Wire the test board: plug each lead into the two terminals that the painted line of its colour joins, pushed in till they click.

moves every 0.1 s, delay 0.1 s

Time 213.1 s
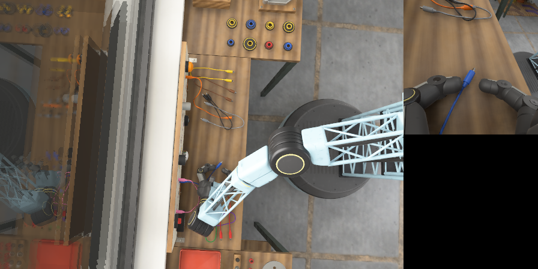C585 R524866245527563573596489474025t500475658i530624657m500523660r470625657e569750258

R501501502500498499500
R502503504500496499500
R503504505500495500500
R502503505500495500500
R502503504
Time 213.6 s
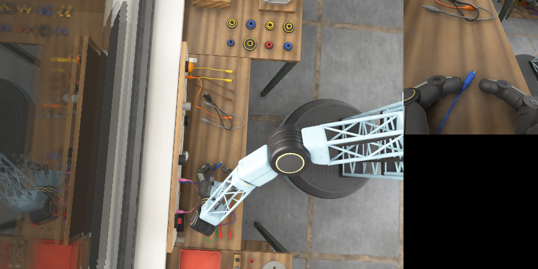C585 R524867246524562574597488479025t500475657i530624657m500523660r470625657e568749259

Rt500500501
hold
R501502501500500499500t500502501m500497500
Rt500504501m500495500
hold
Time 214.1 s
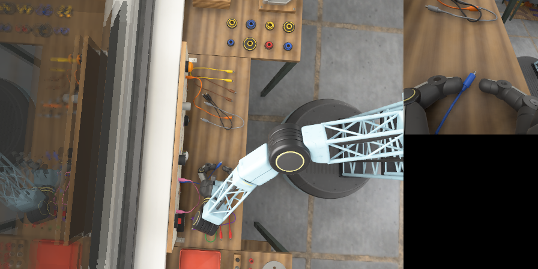C585 R524867247522563575598489482024t500476657i530624657m500523660r470625657e568748260

Rt500504501m500495501
Rm500495501
Rt500503500m500495500
Rt500503500m500494499
Rt500504500m500494499
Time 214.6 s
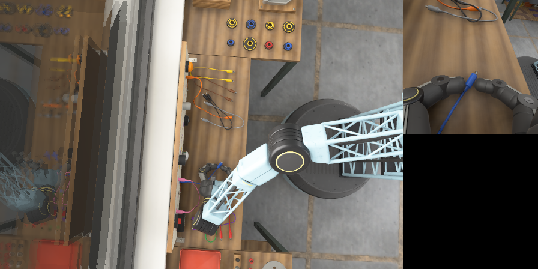C585 R524867247522562575598488482013t500480658i530624657m500516661r470625657e568748260

R501502501m500495500
Rt500499500m500499500
Rt500501499i500498502m500496497r500498502
Rt500503498i500496504m500494496r500496503
R501497501t500504499i500494505m500493497r500496504
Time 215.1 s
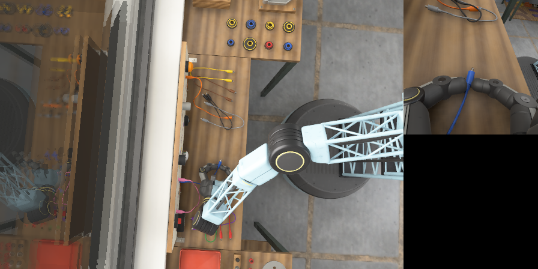C585 R524867247522562575598488482006t500482657i530624657m500511660r470625657e568749260

R501489500t500505499m500493497r500496503
R500483501t500505498m500492496r500494505
R500481500t500506497i500495504m500491495r500494505
R500486500500500500500t500507497i500492506m500490495r500492506
Rm500489494r500493505
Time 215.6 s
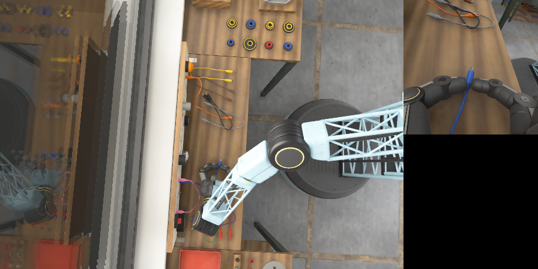C585 R525861247522562575598488482005t500482658i530617663m500510660r470618663e566743263

Rt500508496i500493505m500488493r500494504
Rt500508496i500494504m500487492r500494504
Ri500494503m500486492r500493504
R504498500t500509495i500495503m500485491r500493504
R516490499i500495503r500494504
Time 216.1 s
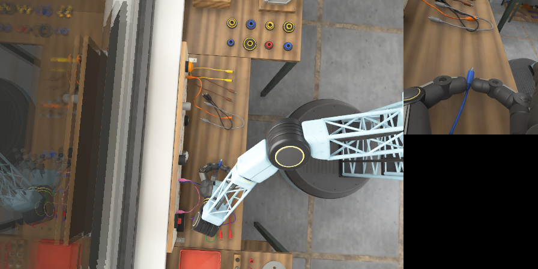C585 R525860247522562575598488482004t500483658i530607671m500510661r470608670e566742263

R529482498t500510495i500493503r500493504
R539475498500497500500e494471525
R538474498500494500500t500511494i500496502m500483489r500498501
R520480498500489500500i500498501m500482488r500499500
R500487499500484500500t500512493i500501500m500481488
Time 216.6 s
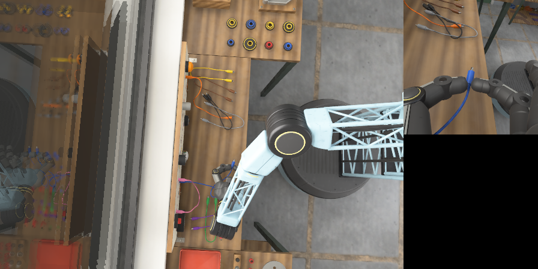C585 R539850246517563576598489487004t500483658i530598675m500511661r470599675e563730272

R489492500500481500500m500480487
R487493501499481499500t500509494i500499500m500484490r500498501
R488493501499481500500t500511493i500497501m500481488r500497501
R488494501499481500500t500513492m500479486
R487494501499480500500t500514492m500478485
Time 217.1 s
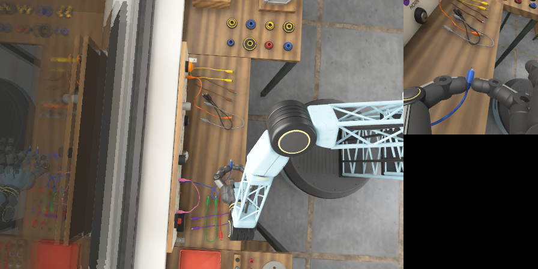C585 R535846247492563577597489519004t500483658i530597675m500511661r470597675e562720272

R487493501499480501500t500513492i500499501e499481506
R488493501499481501500t500515491m500476484e500482508
R488494501499481500500t500513492m500478486r500499500
R487493500499480500500t500511493i500498501m500481488r500498501
R488494501499480500500t500513491m500479485r500499501
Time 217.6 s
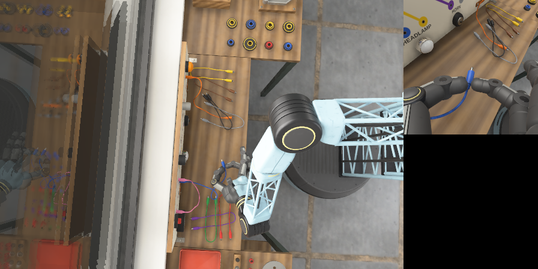C585 R527842247465564568584490553004t500483659i530596676m500510661r470595676e562710274

R488493501498481500500t500515490i500499500m500476482
R488493502499481500500t500517489m500474480
R487493501499480500500i500501499m500473480r500501500
R487494501499480500500t500519488i500502499m500471479r500502499
R487493501498480500500m500471478
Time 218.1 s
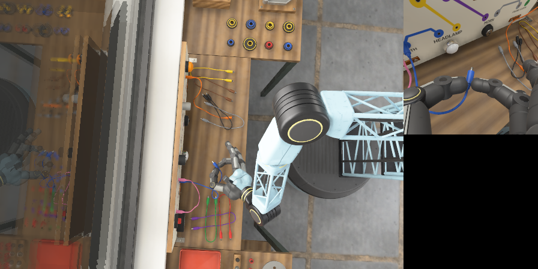C585 R520839247444565551560491579004t500483659i530594676m500510661r470595677e563700279

R487493502498481500500t500520487m500470477
R488493501499481499500
R485496501499481499500t500520486m500469475r500499500
R477507504499484500500
R469518508499488500500e500513518
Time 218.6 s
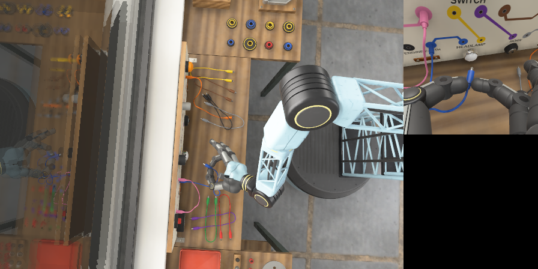C585 R513836246431567527529492595004t500484659i530596676m500511662r470596676e565691287

R466522508i500499500
R467520507499498500500
R472513504
R478507503
R488502501
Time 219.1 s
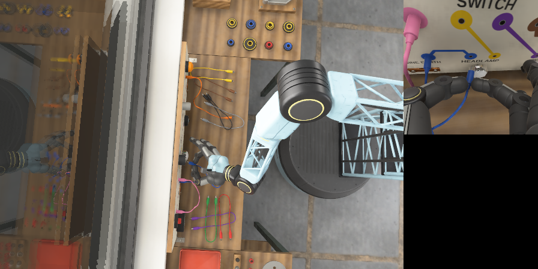C585 R497845249428567518518492598004t500484659i530595676m500511662r470595676e564698291

R496501500t500519488i500499501m500470478r500499501
R500500500t500516490i500496502m500475483r500496502
Rt500513492i500494503m500480487r500493503
Rt500511494i500497501m500482489r500496501
Ri500501500r500500499
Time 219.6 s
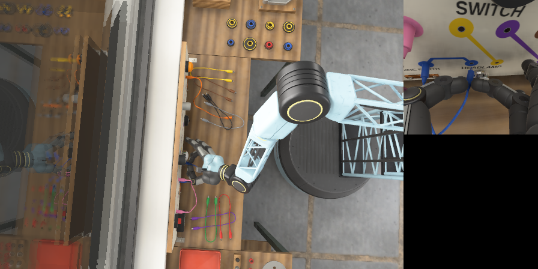C585 R493846250428567518518493598004t500484659i530592677m500511662r470592677e564699291

R498500500i500503499r500503499
R494500500
R493500500500499501500i500502499r500503499
R495499501
R497499502500499504500
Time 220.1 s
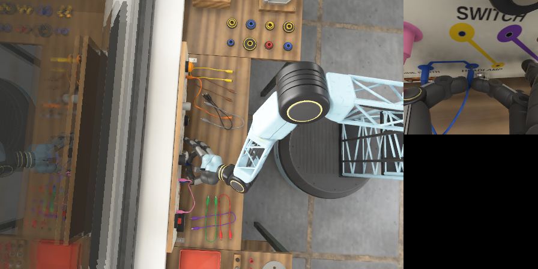C585 R491846250428567518518493598004t500484659i530593677m500511662r470593677e564700290

R498499502501499508500t500512493m500481488
R499501501502498511500t500514491m500478485
R500501501502497513500t500516490m500475483
R500501502502497514500t500517489m500473481
R500502503502497515500t500519487m500470478
